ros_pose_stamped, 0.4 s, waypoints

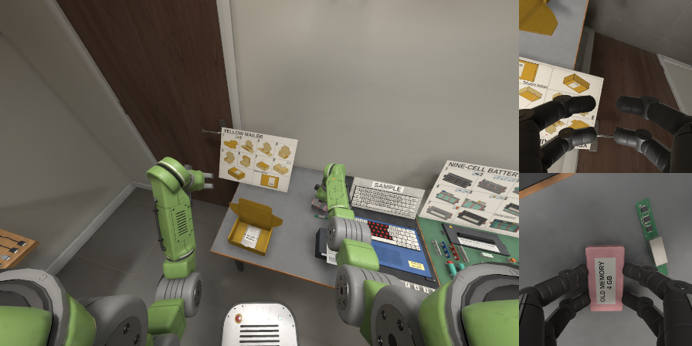R 592 -322 16, 0 1 -100, -83 56 0, 34, tips 18 -25 146, 18 26 146, -18 25 146, -18 -25 146. L 529 227 288, 57 4 -82, -7 100 1, 19, tips 19 18 130, 18 -18 130, -18 -17 130, -18 17 130. Base. Camera 113 -2 817, 66 -1 -75, -1 -100 0
right_pose: {position: {x: 0.5922, y: -0.3223, z: 0.0158}, orientation: {x: -0.466, y: 0.885, z: 0.002, w: 0.001}}
right_gripper: {position: 0.0343}
right_thumb: {thumb_x: 0.0184, thumb_y: -0.0247, thumb_z: 0.1458}
right_index: {index_x: 0.0184, index_y: 0.0256, index_z: 0.1458}
right_middle: {middle_x: -0.0184, middle_y: 0.0254, middle_z: 0.1457}
right_ring: {ring_x: -0.0184, ring_y: -0.0249, ring_z: 0.1460}
left_pose: {position: {x: 0.5288, y: 0.2273, z: 0.2885}, orientation: {x: -0.032, y: 0.954, z: 0.013, w: 0.298}}
left_gripper: {position: 0.0190}
left_thumb: {thumb_x: 0.0189, thumb_y: 0.0175, thumb_z: 0.1303}
left_index: {index_x: 0.0184, index_y: -0.0175, index_z: 0.1304}
left_middle: {middle_x: -0.0184, middle_y: -0.0168, middle_z: 0.1301}
left_ring: {ring_x: -0.0184, ring_y: 0.0165, ring_z: 0.1301}
base: {forward: 0.0000, left: 0.0000, turn_left: 0.000}

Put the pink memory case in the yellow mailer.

right_pose: {position: {x: 0.5908, y: -0.3218, z: 0.0935}, orientation: {x: -0.461, y: 0.888, z: 0.000, w: 0.005}}
right_gripper: {position: 0.0197}
right_thumb: {thumb_x: 0.0184, thumb_y: -0.0091, thumb_z: 0.1407}
right_index: {index_x: 0.0184, index_y: 0.0028, index_z: 0.1378}
right_middle: {middle_x: -0.0184, middle_y: 0.0027, middle_z: 0.1377}
right_ring: {ring_x: -0.0184, ring_y: -0.0020, ring_z: 0.1377}
left_pose: {position: {x: 0.5285, y: 0.2274, z: 0.2886}, orientation: {x: -0.032, y: 0.954, z: 0.013, w: 0.298}}
left_gripper: {position: 0.0188}
left_thumb: {thumb_x: 0.0189, thumb_y: 0.0179, thumb_z: 0.1305}
left_index: {index_x: 0.0184, index_y: -0.0178, index_z: 0.1303}
left_middle: {middle_x: -0.0184, middle_y: -0.0164, middle_z: 0.1302}
left_ring: {ring_x: -0.0184, ring_y: 0.0166, ring_z: 0.1301}
